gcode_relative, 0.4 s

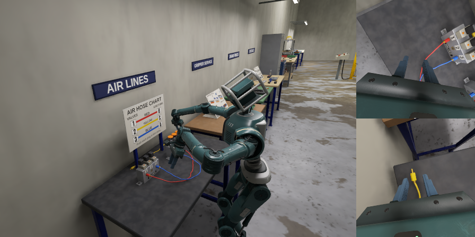R 543 -555 924, -13 -36 -93, -92 40 -3, 38. L 470 251 1065, 38 17 -91, 43 -90 1, 38. Base. Camera 253 1191 1726, 16 -92 -36, -99 -15 -5

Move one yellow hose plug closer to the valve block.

T1 G91 G1 X0.9 Y-2.0 Z-5.4 A0.0 B0.0 C-0.2 S37.5
M100 (base) 0.0 0.3 0.0
